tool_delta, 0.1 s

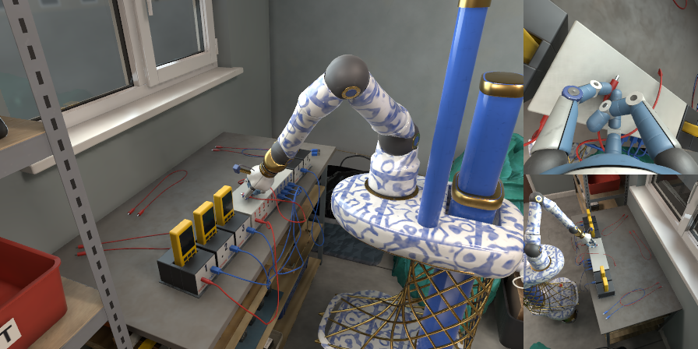R -73 645 1079, -48 79 38, 45 -15 88, 10, tips 0 -7 142, -18 -10 95, -2 11 145. Base. Camera 1501, -2 47 88, 100 4 0

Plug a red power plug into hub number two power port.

R498499503500500500497t500513491i500500501m506481492 B500500500
